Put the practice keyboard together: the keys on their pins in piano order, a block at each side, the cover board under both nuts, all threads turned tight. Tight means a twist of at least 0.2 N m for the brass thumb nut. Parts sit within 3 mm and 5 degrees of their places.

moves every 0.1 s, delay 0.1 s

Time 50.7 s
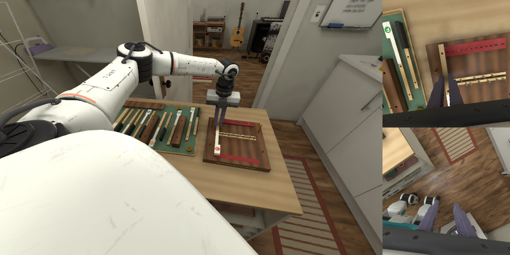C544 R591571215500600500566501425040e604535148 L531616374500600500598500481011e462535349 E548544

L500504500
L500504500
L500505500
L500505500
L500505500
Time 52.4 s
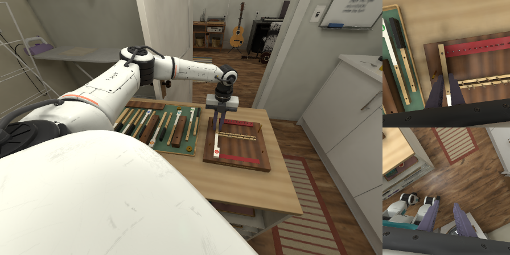C544 R591571215500600500566501425040e604535148 L531622374500600500598500481015e462537349 E548544

L500491500
L500481500
L499469500
L490466503
L475471508
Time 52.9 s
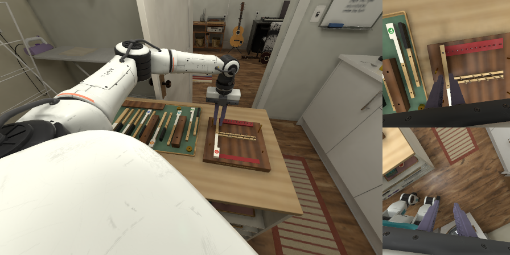C544 R591571215500600500566501425040e604535148 L531611374500600500598500481015e461534349 E548544

L461481512500499500500e465490499
L453492514
L450499515
L449501515
L449500515
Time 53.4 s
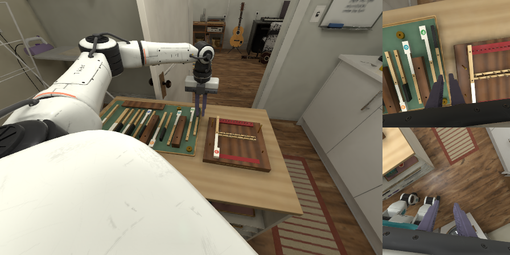C544 R591571215500600500566501425040e604535148 L507605381501600500598499482015e442530348 E548544

L449500515500499501500
L449500516
L449500516500499500500
L449501515
L450502515
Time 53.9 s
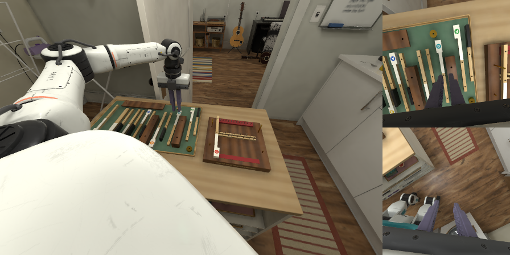C544 R591571215500600500566501425040e604535148 L476605391501600500599499483015e419534341 E548544

L455510514500499501500
L464521511
L476528507
L488528504
L496523501
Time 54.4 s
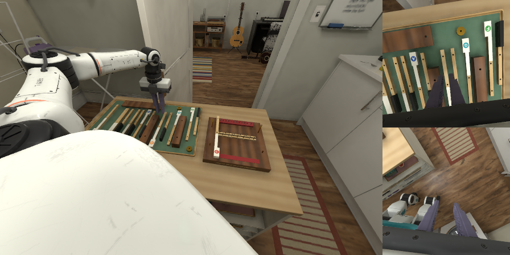C544 R591571215500600500566501425040e604535148 L459616396500600500599500484015e413536337 E548544

L500515500
L500507500
L500502500
hold
hold
L501504500
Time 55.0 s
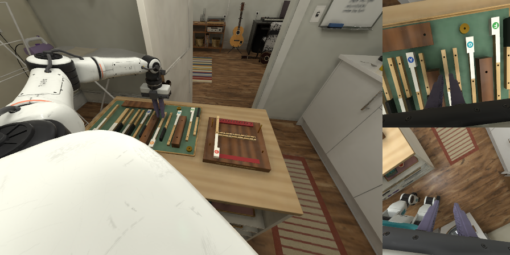C544 R591571215500600500566501425040e604535148 L459620396500600500599500484015e414537338 E548544

L501509499
L501513499
L501515500
L501514500
L500511500
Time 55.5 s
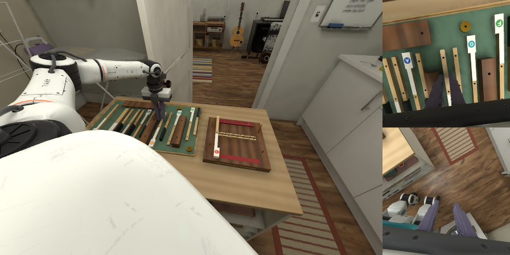C544 R591571215500600500566501425040e604535148 L459626396500600500599500484015e415538339 E548544

L500507500
L500505500
hold
hold
L500500500
